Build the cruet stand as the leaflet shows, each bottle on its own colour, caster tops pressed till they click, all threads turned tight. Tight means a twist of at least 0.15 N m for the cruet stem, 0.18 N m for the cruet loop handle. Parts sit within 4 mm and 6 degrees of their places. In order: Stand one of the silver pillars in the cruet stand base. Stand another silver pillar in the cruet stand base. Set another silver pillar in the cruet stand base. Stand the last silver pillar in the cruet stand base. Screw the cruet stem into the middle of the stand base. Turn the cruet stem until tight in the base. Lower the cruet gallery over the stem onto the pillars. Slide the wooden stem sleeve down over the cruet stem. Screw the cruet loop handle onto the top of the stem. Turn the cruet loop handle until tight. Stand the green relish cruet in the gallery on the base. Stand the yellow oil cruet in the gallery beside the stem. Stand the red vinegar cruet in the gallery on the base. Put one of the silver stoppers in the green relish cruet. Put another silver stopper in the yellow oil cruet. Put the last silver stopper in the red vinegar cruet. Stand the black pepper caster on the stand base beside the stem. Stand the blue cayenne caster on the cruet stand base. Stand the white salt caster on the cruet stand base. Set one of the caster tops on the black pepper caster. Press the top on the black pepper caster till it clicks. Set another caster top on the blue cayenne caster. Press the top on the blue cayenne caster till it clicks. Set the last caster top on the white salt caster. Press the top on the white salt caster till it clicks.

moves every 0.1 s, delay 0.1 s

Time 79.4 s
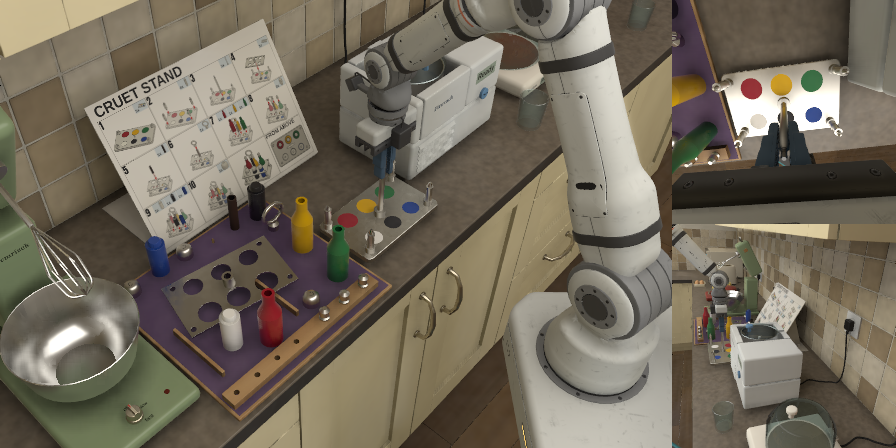C544 R523722511500600500577500564010e567602456

R500500502501527499500
R500500502501520499500
R500500502501519499500
R500500502501518499500
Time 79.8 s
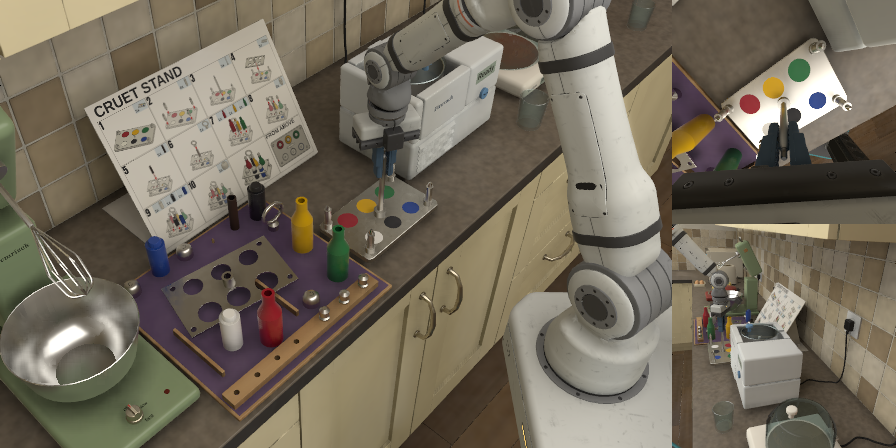C544 R523722511500600500596500529010e567602456

R500500502501521499500
R500500502501533499500
R500500502501544499500
R500500500500496500500
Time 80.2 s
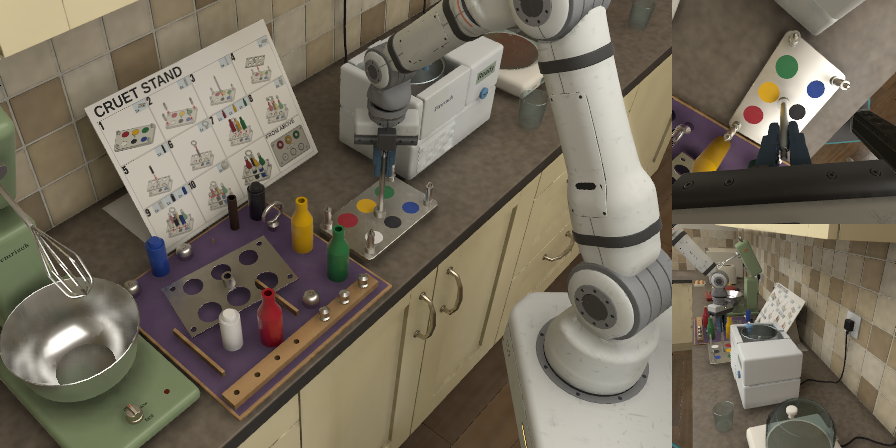C544 R523722511500600500599500490010e567602456

hold
hold
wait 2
R500500500500500500528
hold
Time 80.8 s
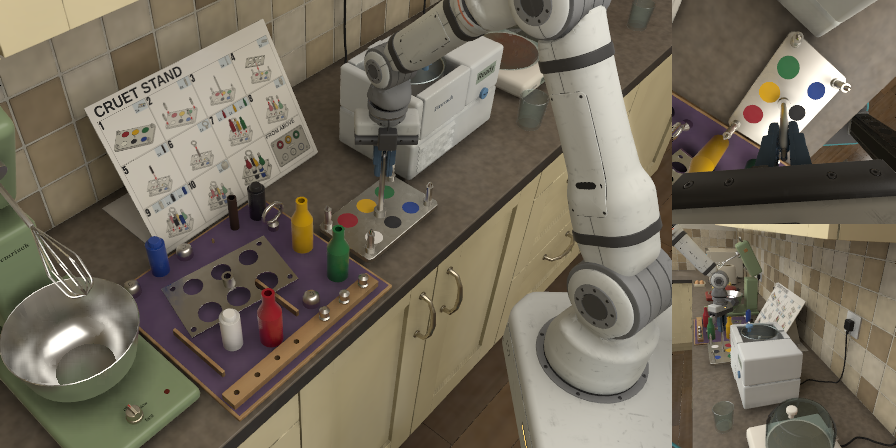C544 R523722511499600500600501502010e567602456

hold
hold
hold
hold
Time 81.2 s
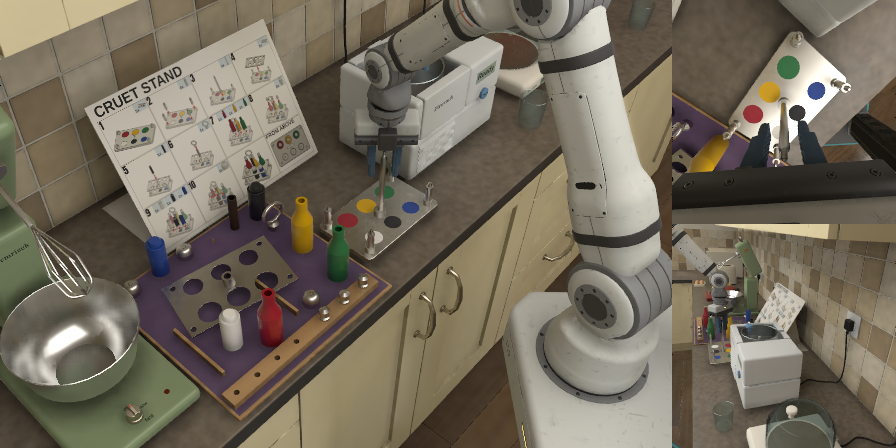C544 R523722511499600500600501502036e567602456

R500500500499500500500
R500501499494497499500
R500504499488493499500
R500507498481489498500
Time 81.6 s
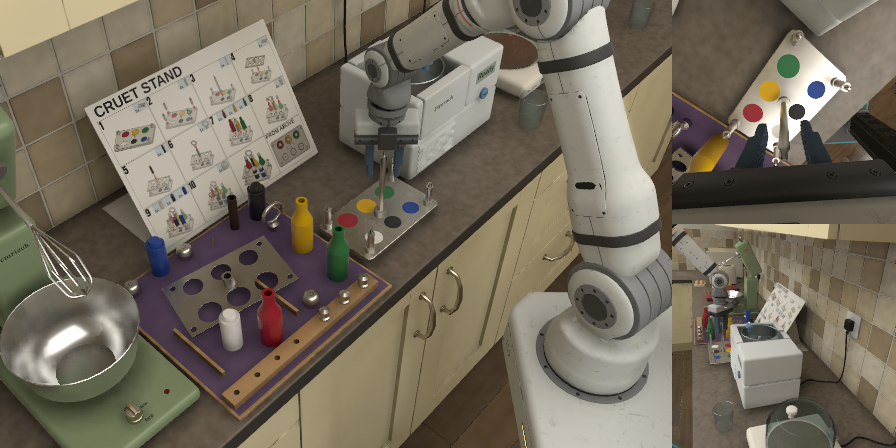C544 R523722511500600497600500503038e566603457

R501508498476486497500
R501510498475483495500
R501511499475481494500
R501512499477479493500
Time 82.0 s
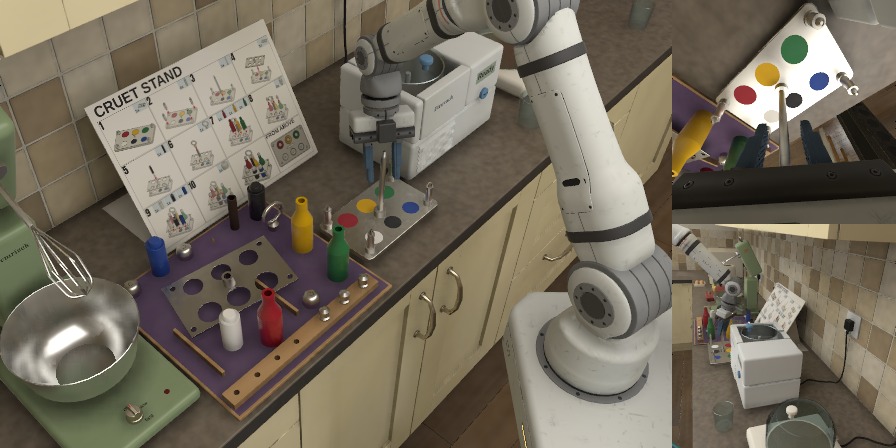C544 R523726510508594467597499523038e561613469

R501514500480477492500
R501516500484475491500
R501518500488472492500
R501519501493470495500
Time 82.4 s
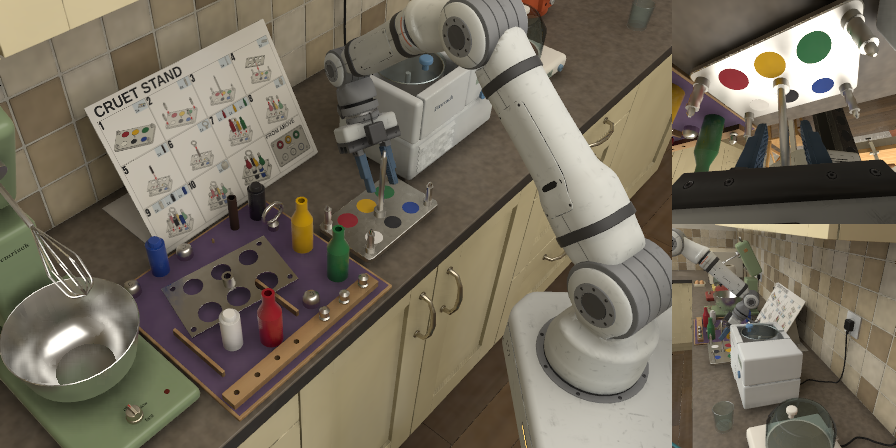C544 R524731510533579448585500553038e550630480

R501520501497470497500
R501522501500477499500
R500523500501488500500
R501519500500496500500
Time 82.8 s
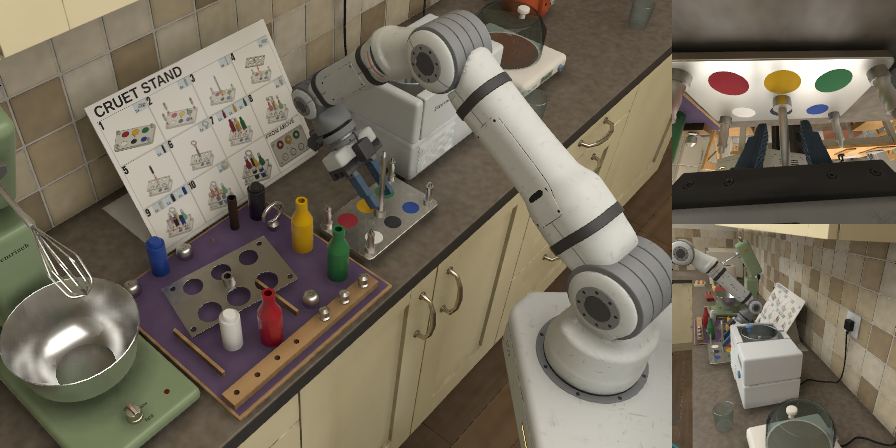C544 R524740510556574462557500582038e540639479

R501513500
R500507500
hold
hold
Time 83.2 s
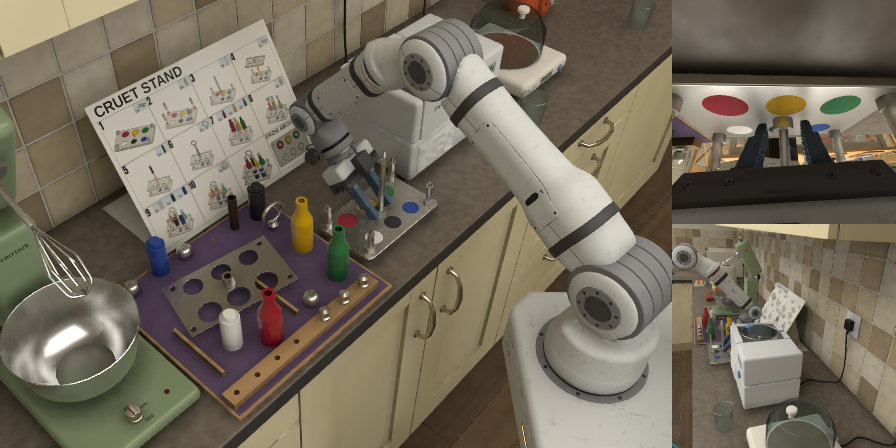C544 R524746510557573463554500584038e538642480

hold
R500500500501499501462
R501500499
R501500499500500501500
hold
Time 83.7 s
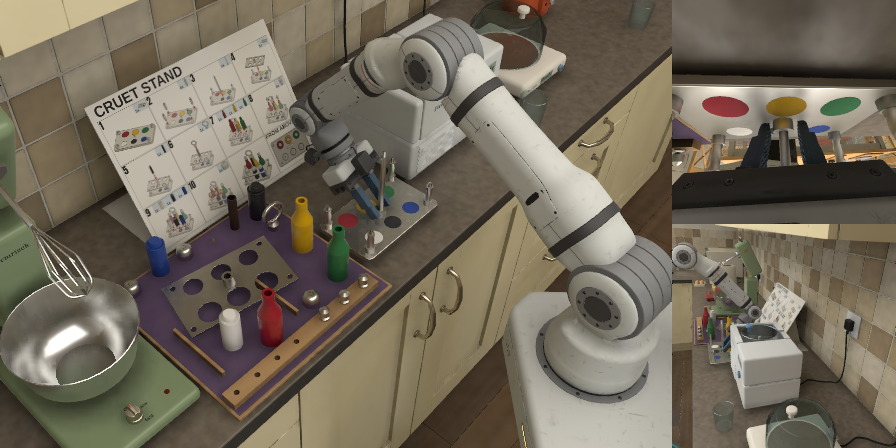C544 R524746510557574465553500585027e539641479

hold
R500500500
R500500500500502500500
R500500500500505500500
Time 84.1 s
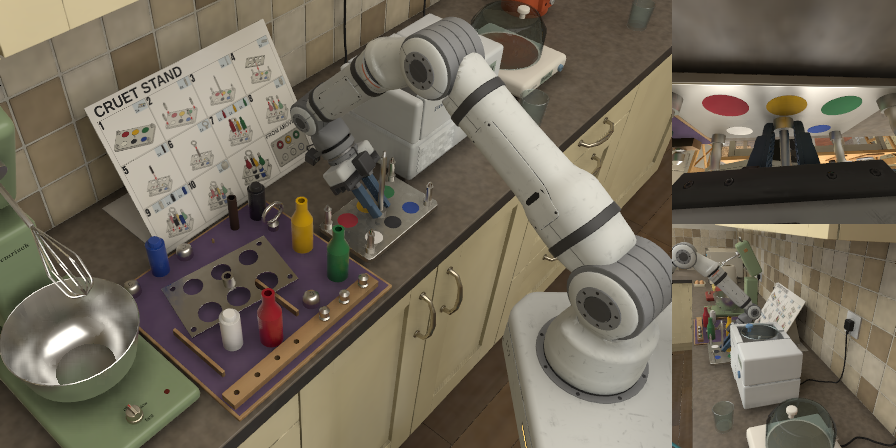C544 R524746510556575464554500584022e539641480

R500500500500507500500
R500500500500507500500
R500500500500507500500
R500500500500507500500
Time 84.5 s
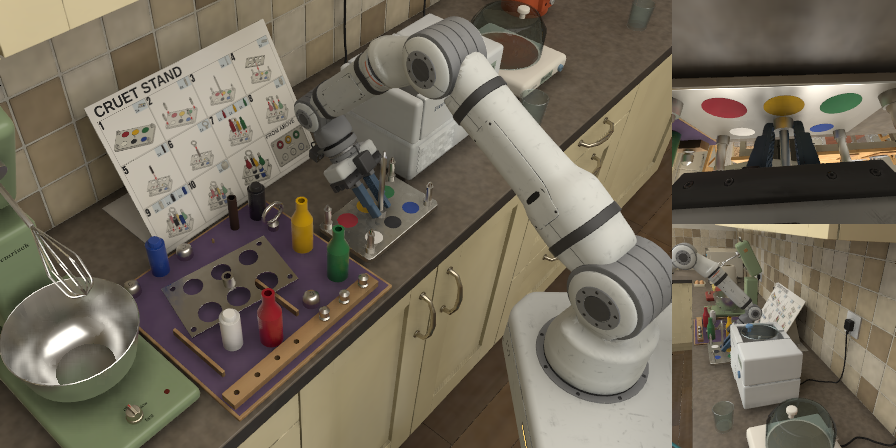C544 R524746510553574459561500579022e540642481

R500500500500507500500
R500500500500506500500
R500500500500504500500
hold
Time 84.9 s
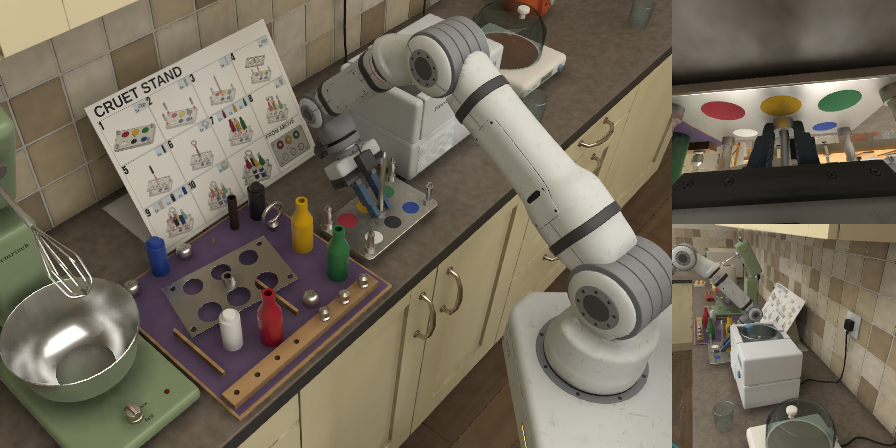C544 R524746510549574455567500574022e541642482

hold
R500500500500504500500
R500500500500507500500
R500500500500508500500
R500500500500507500500
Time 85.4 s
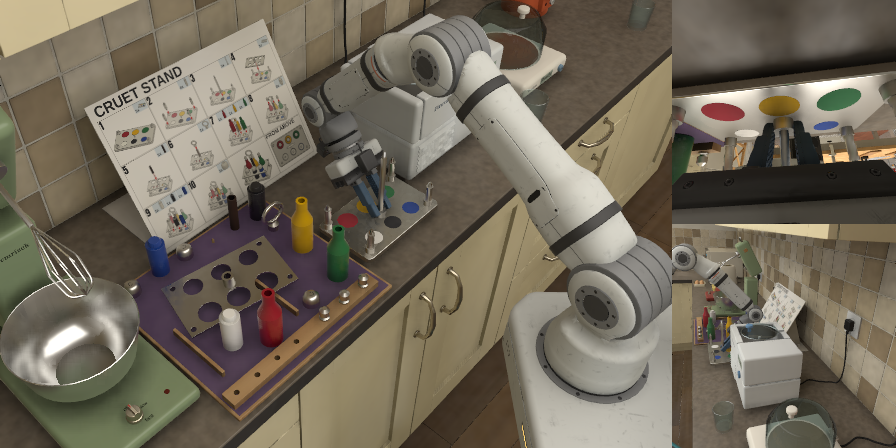C544 R524746510547574452571500570022e542642483

hold
R500500500500502500500
hold
hold
R500500500500501500515
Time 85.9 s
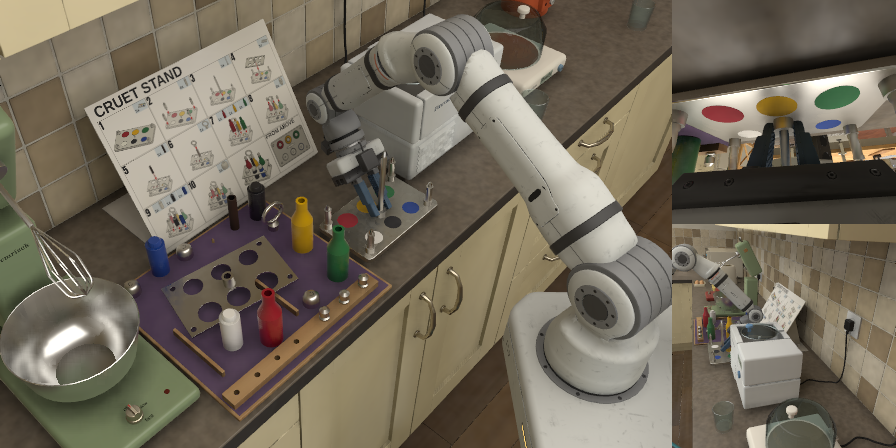C544 R524746510544574450575500566022e543642484

hold
hold
hold
hold
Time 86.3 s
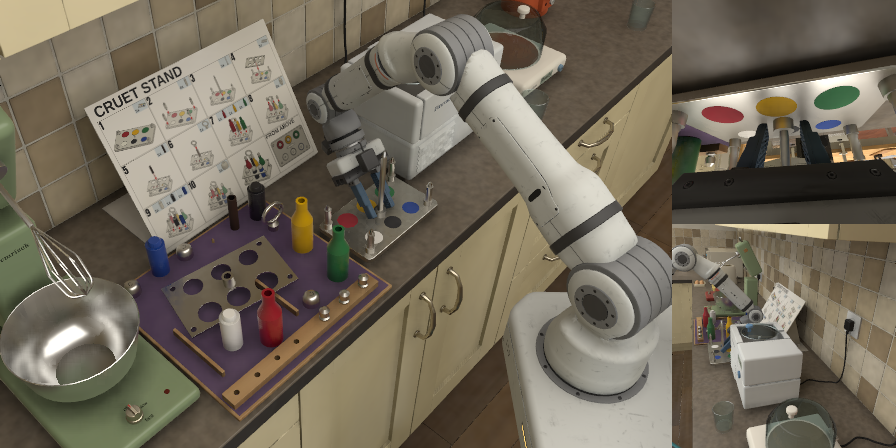C544 R524747510544574449575500566037e543642484

hold
R497495503
R491486509
R484474517500499500500
R477465522500498500500
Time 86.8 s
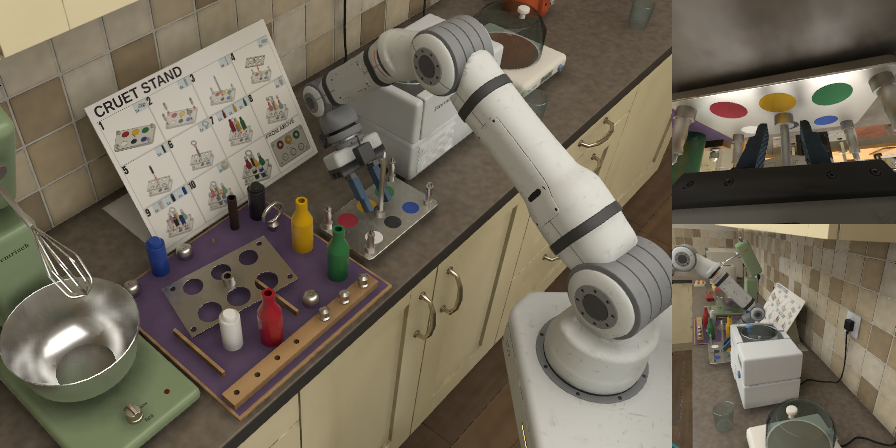C544 R522743512544574449576500566037e543643484

R471461521501494500500
R466461516501490500500
R461466506501487500500
R457473494501484501500
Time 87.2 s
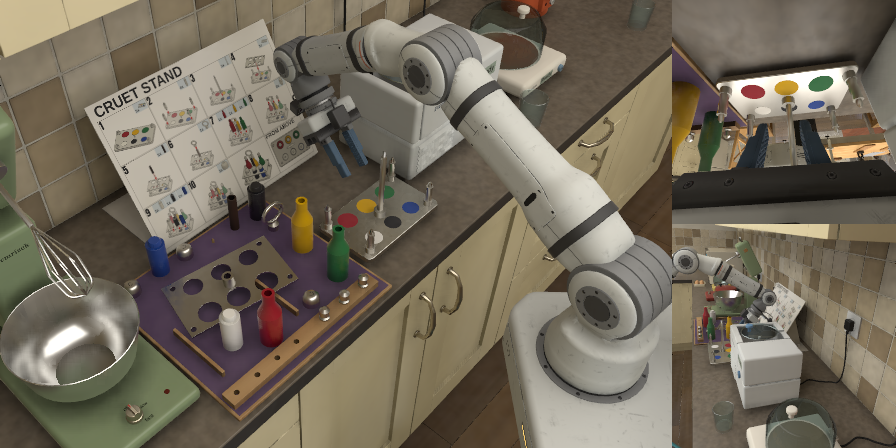C544 R509727520548575455568500573037e539646483

R456483482501482501500
R456492471501480501500
R458500463501478501500
R460507456502476501500
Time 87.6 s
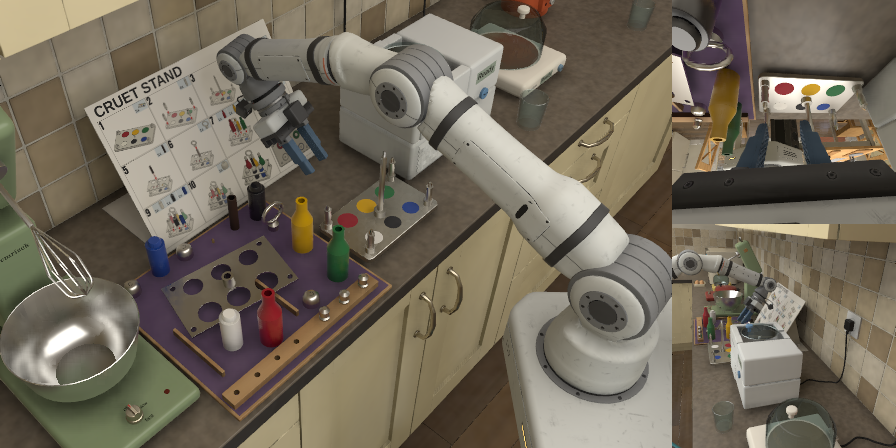C544 R491721511557577471546500589037e528649474

R462511451502475501500
R463514449501475501500
R464515449501476502500
R464516449501477502500
